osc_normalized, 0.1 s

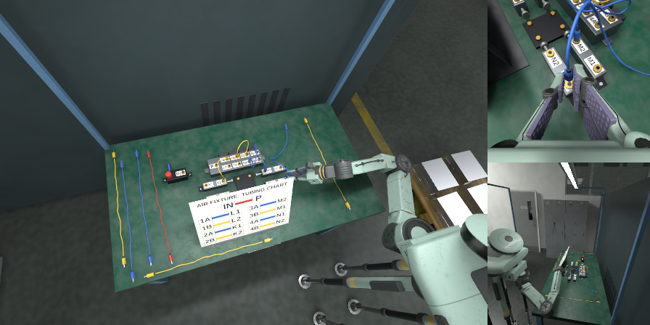R 627 303 103, 34 62 -70, 86 -50 -2, 12. Base. Camera 277 730 1189, 39 -18 -90, -27 -96 8

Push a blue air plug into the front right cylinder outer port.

[-0.001, -0.003, -0.033, 0.000, 0.000, 0.000, 1.00, 0.000, 0.000, 0.000]
